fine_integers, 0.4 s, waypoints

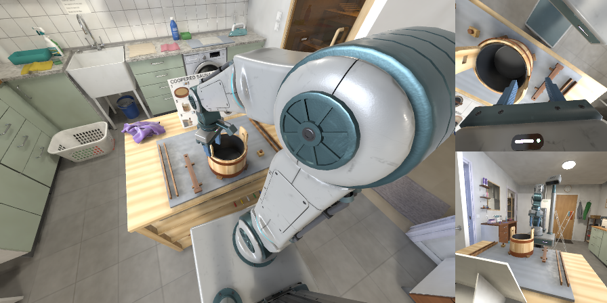R 380 59 1099, 4 -4 -100, -68 73 -6, 58. Base. Head -18 51. Camera -5 126 1548, 60 -20 -78, -31 -95 0
37956,5857,109880,-11355,29006,-886,5823,0,0,0,-3166,8888

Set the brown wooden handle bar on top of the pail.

36320,10983,108729,-6738,30639,-458,5823,8,4,4,-3269,8854
